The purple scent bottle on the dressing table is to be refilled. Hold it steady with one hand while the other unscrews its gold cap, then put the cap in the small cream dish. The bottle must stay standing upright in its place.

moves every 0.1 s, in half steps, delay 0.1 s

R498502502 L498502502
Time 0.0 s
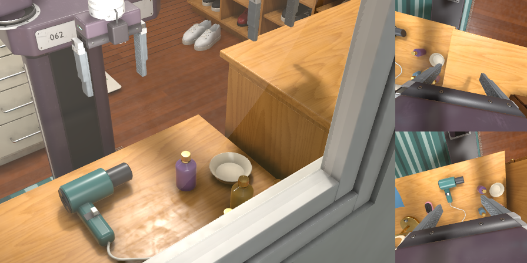C541 R459639450500600500580500560110e415554493 L544642512500600500580500560110e496557549

R498506502502502500500 L494504498500504500500
R500512502506506498494 L488506492500512500491
R502526502512512496500 L478514482500528500500
R504542502520520496493 L468522472500544500480
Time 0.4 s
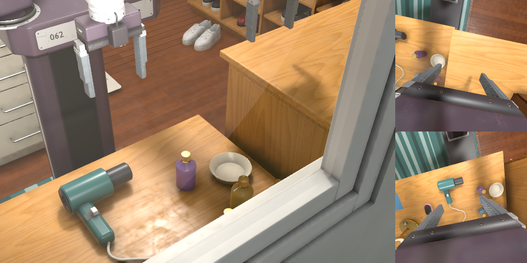C541 R459641451501600505583496556104e416556490 L542643510500600500586500552101e495558548

R508558502530528494500 L456532460500562500500
R512572504536536492492 L446542448500580500487
R516582504542544492500 L438548440498592500500
R518586504544550492492 L432550436498598500488
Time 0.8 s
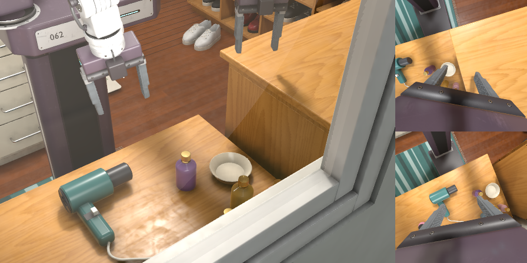C541 R462656451510595529593481530089e419567478 L532652499500600500600500498077e492559542

R522588506546552492500 L430552436500602500500
R524588508544552492492 L430554436500602500487
R526588508544554492500 L432556436498602500500
R530586508544556492497 L432558436498602502496
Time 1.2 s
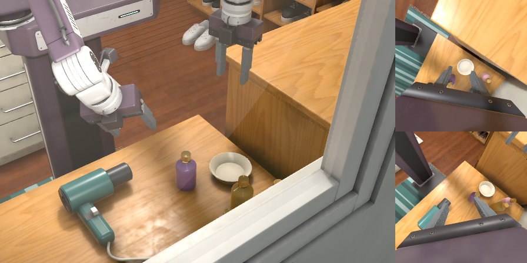C541 R469676452533578553594474480070e419587464 L515665483500600501564500423048e487565532

R532586508544556492500 L434558438498602502500
R534584508544558494500 L436560438498602500500
R536580508542558494500 L440562442498600500500
R536576510538554494500 L444562446498594502500
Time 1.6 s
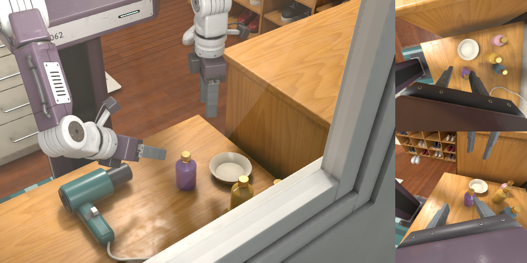C541 R475691454556560557579482442070e416609457 L503676472501600501504501400048e482575521

R534568510534548496500 L452558454498584502500
R532558510528542496500 L462552464496572500500
R524544508522534498500 L472542476496554500500
R518532508516524498500 L482532484498538500500
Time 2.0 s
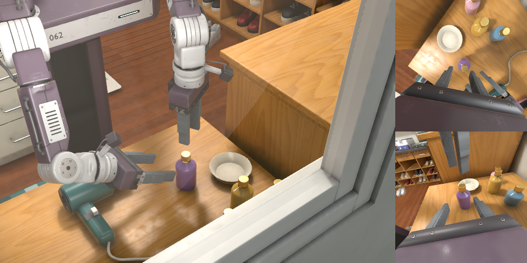C541 R482704455574546549556498417070e415623458 L494688463500600501449501414048e478585514

R512520506510516498500 L490522492498524502500
R506510504 L496514496498512502500
R502504502 L500506500498504500500
R502502502500502500500
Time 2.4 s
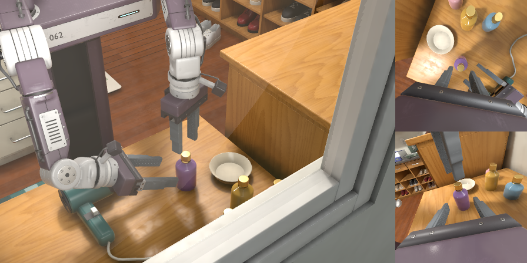C541 R483706456577544546551500414070e414626458 L493690462500600500441500419048e478588513

hold
R500502502 L500500502
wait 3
R500502504 L500502504
hold
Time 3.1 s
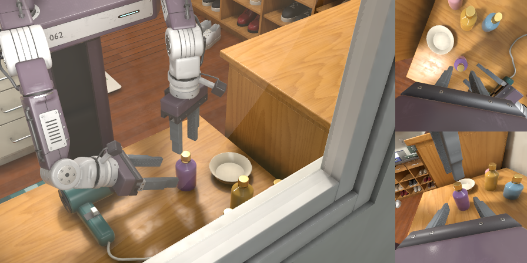C541 R483706456578543546551500414070e415626458 L493690462500600500442500419048e478588513

hold
hold
R504506504 L500504504
R510512508 L502510504
R520518514 L502518504
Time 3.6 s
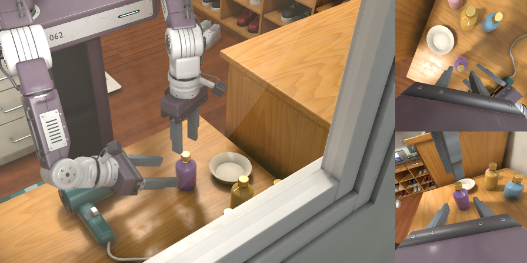C541 R484707456578543546551500414070e415627459 L493690462500600500442500419048e478588513

R528522518 L502524502
R534522520 L500528502
R534522522 L500528502
R532522520 L500526504
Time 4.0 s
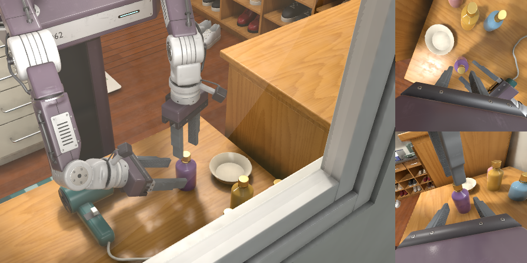C541 R491712461577543546551500414070e419632462 L493696462500600500442500419048e479592512

R530520520 L500524502500500500490
R526516516 L500520502
R518512510 L500514502
R510508508 L500508502
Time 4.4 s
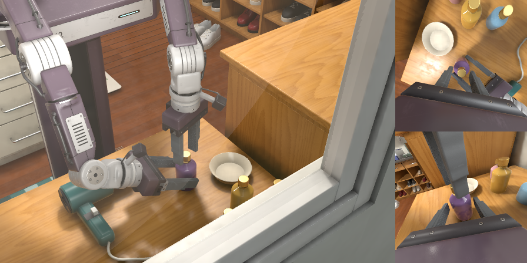C541 R496715464577543546551500414070e422636465 L494700462500600500442500419038e479595511

R504504504
R502502502
R500502500500500500460 L498502502
R500502500500500500460
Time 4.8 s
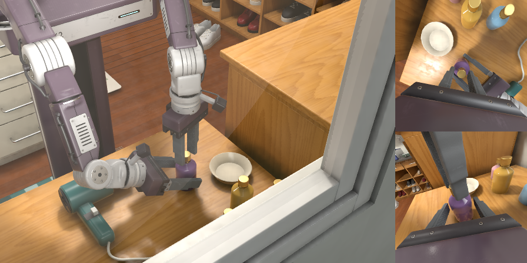C541 R497715464577543546551500414061e422637466 L493700462500600500442500419038e479595511

R500502500500500500460
R500502502500500500490
R500502502498500500490
R500502502500500500490
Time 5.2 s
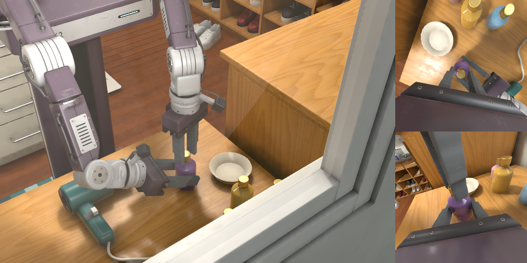C541 R497715464577544546551500414051e422636466 L493701462500600500442500419038e479595511

R500502502500500500500
hold
hold
hold
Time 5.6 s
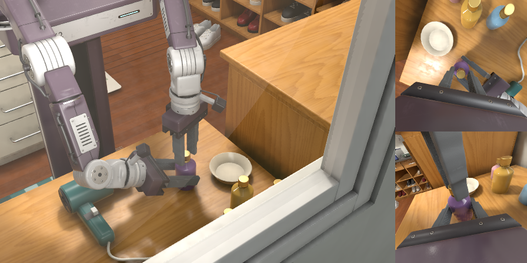C541 R497715464577544546551500414051e422636466 L493701462500600500442500419038e479595511

hold
L498500504
L498500506500500500462
hold
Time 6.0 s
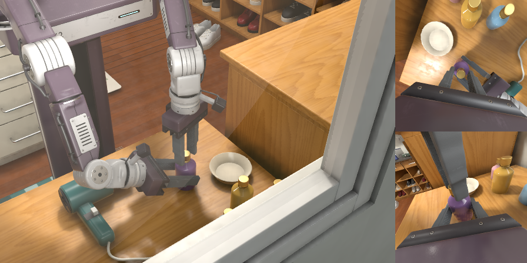C541 R497715464577544546551500414051e422636466 L493700463500600500442500419038e479595511

hold
hold
R500502500 L500502502
hold
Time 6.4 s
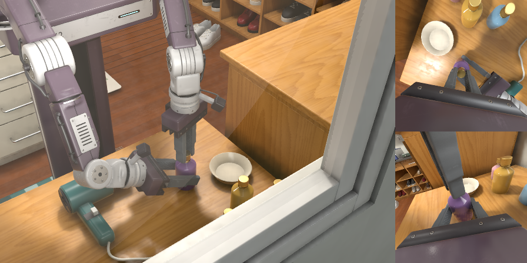C541 R497715464577544546551500414051e422637466 L493700463500600500442500419022e479595511

hold
L500502502500494500500
L500502502500486500500
L500502502500472500500
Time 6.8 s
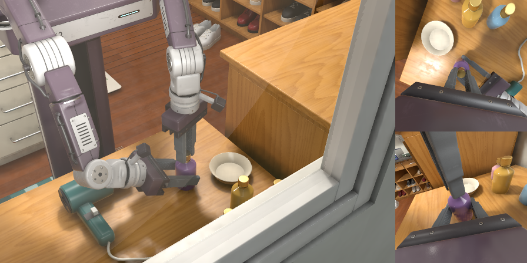C541 R497715464577544546551500414051e422637466 L493700463500600500444500417022e479595511

L500502502500456500500
L500502502500440500500
L500502502500426498500
L500502502500416498500
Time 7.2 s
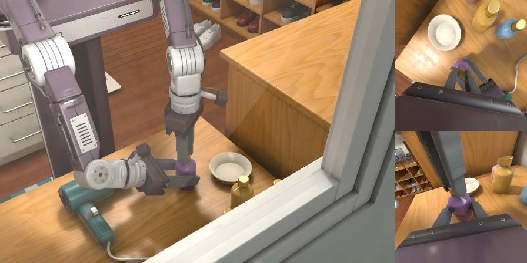C541 R497715464577544546551500414051e422637466 L493700463500600500476500403022e479595511

L500502504500410500500
L500502504500406500500
L500502504500404500500
L500502504500404500500
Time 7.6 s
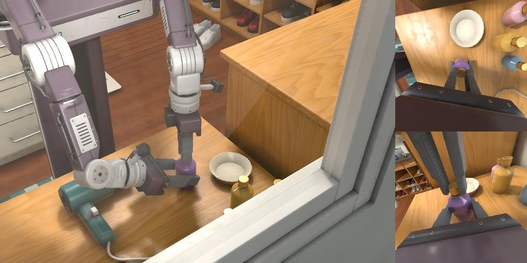C541 R497715464577544546551499414051e422637466 L493700462500600500542500409022e479594511

L500502504502406500500
L500502504502406500500
L500502504502406500500
L500502506502404500500
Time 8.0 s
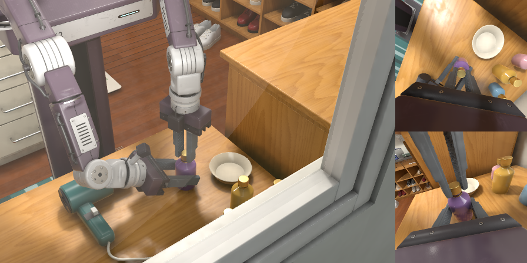C541 R497715464577543546551500414051e422637466 L493700462500600500594500466022e479594511

L500502506502404500500
L498502506502406500500
L498502506502406500500
L498502506502406500500
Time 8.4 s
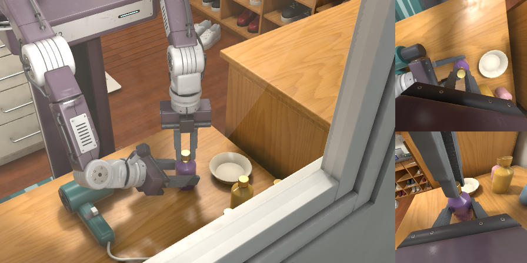C541 R497715464578543546551500414051e422637466 L493700462500600499594500535022e479594511

L498502506502404500500
L498502506502404500500
L498502506502406500500
L496502506502406500500
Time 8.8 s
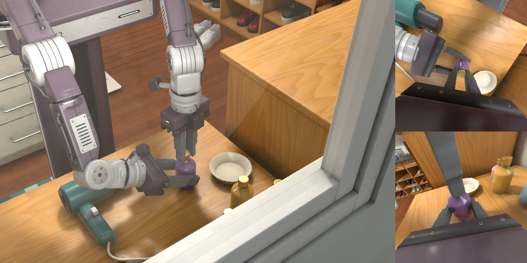C541 R497715464578543546551500414051e422637466 L493700462500600499548500588022e479594511

L496502506502406502500
L496502504502406502500
L498502504502404500500
L496502504500404500500
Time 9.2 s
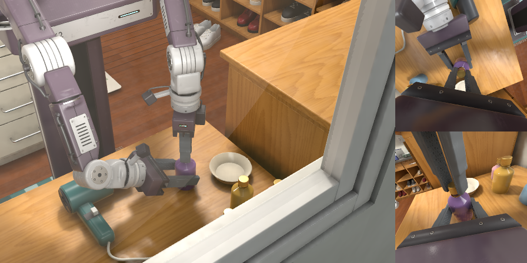C541 R497715464578543546551500414051e422637466 L493700462500600500480500598022e479594511

L496502504500406502500
L498502504500406502500
L498502502500406502500
L498500502500408500500
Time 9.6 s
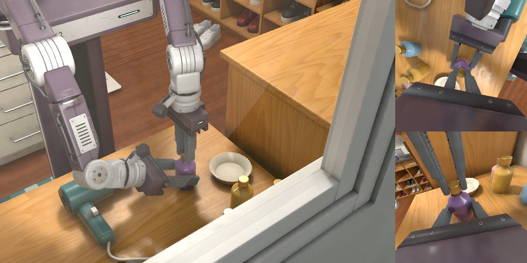C541 R497715464577544546551500414051e422637466 L493700463500600500422500562022e479594511

L498500502500414500500
L498498502500428500500
L498498502500442500500
L498498502500460500500
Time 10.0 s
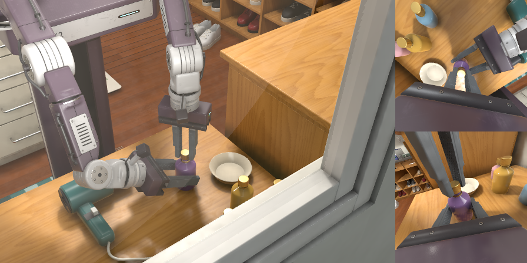C541 R497715464577543546551500414051e422637466 L493699463500600500401500517022e479593511

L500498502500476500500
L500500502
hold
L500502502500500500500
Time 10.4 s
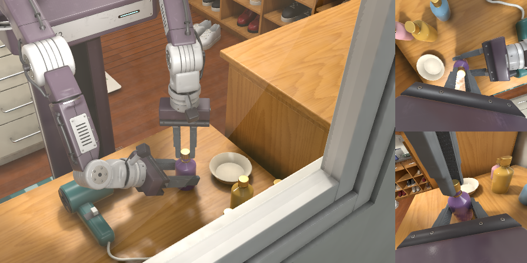C541 R497715464577544546551500414051e422637466 L493699463500600500400500502022e479593511

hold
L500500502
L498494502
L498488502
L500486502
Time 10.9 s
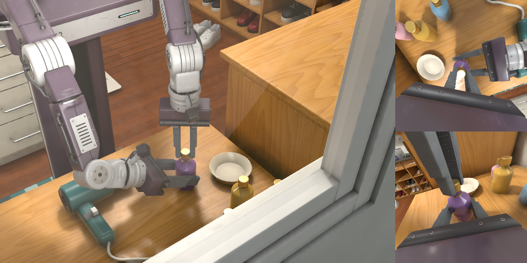C541 R497715464577543546551500414051e422637466 L493698463500600500400500501023e478592512

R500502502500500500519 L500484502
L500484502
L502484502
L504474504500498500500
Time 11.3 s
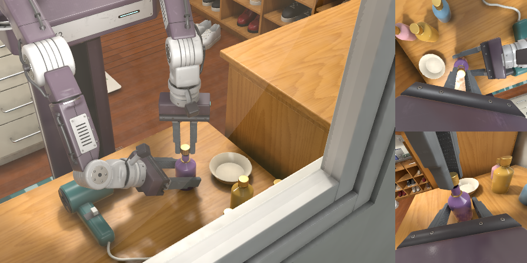C541 R497715464577543546551500414070e422637466 L493694463500600500400500501024e478590513

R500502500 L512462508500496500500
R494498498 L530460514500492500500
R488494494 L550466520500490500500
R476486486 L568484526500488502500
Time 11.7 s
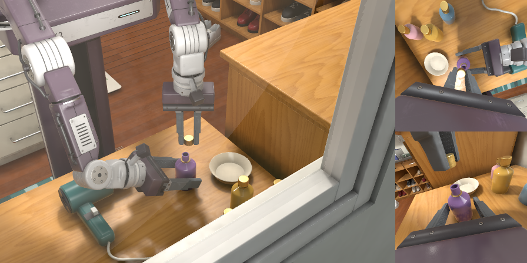C541 R496715464578543546551500414070e421636465 L498687464500600500400500497024e481584516

R466478480 L580508530500488500500
R456470474 L580534530500488500500
R450460470 L570554528500488498500
R450454472 L554572520500486498500
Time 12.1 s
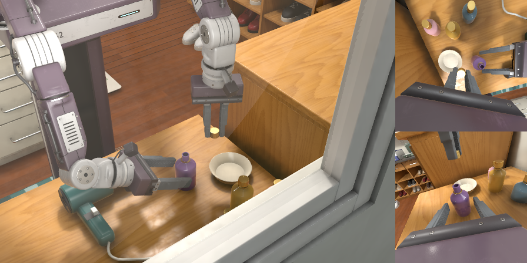C541 R488709459578544545551500414070e417627459 L514690470499600500401499488022e491589518

R454448474 L538582514500486498500
R458444478 L522584510500488498500
R466442482 L510580506498490498500
R476446490 L502564502498494498500
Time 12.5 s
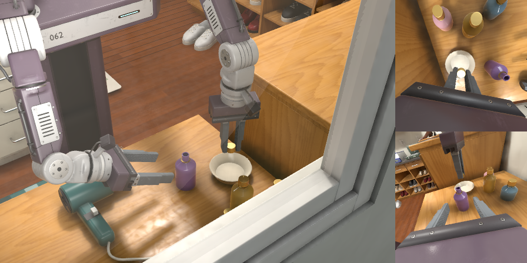C541 R479698453578544545550500414070e411615455 L522707473499600501402500479022e496604517

R484454494 L498546500498496498500
R492468496 L498528500
R496482500 L500516500
R498492502 L500506502500500500500
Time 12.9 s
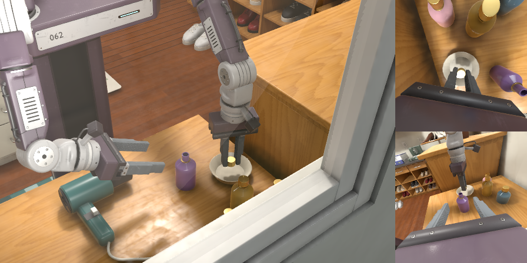C541 R476689451578544545551500414070e410608455 L522715472500600500403500477022e496610516

hold
hold
L498502502
hold
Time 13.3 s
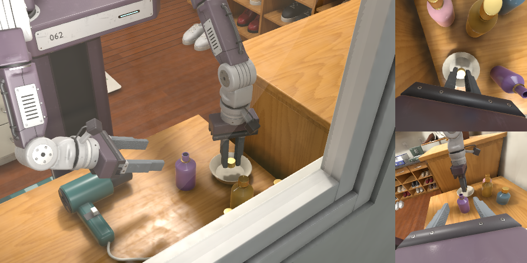C541 R476688451577544546551500414070e410608455 L522715473500600500403500477022e496610516

L500506502
L500510502
L500512502
L498514502
L498514502
